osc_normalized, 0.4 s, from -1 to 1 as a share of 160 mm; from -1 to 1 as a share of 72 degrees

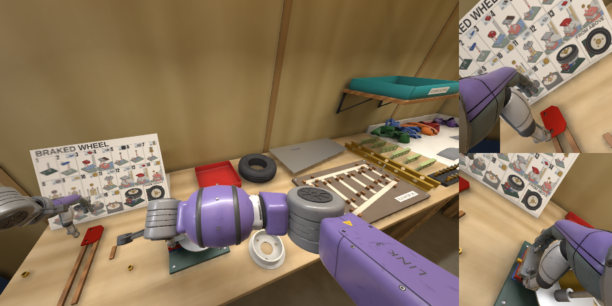R 427 188 895, -6 2 -100, 95 31 -5, 55, tips 14 12 124, 24 82 125, 6 81 125, -10 43 56. L 453 493 911, -1 0 -100, -94 -34 1, 76, tips 15 -1 124, 24 -92 126, 6 -92 125, -10 -40 66. Base. Head 1 33. Camera 160 2 1372, 84 2 -54, 2 -100 0

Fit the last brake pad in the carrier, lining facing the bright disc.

[0.000, 0.001, -0.004, 0.000, 0.000, 0.000, -0.28, -0.007, -0.126, 0.013, 0.007, 0.064, 0.003, -0.007, 0.070, 0.008, 0.000, 0.000, 0.000, 0.000, 0.000, 0.000, 0.000, 0.000, 0.000, -0.58, 0.000, 0.000, 0.000, 0.000, 0.000, 0.000, 0.000, 0.000, 0.000, 0.000, 0.000, 0.000, 0.000, 0.000, 0.000, 0.000, 0.000]
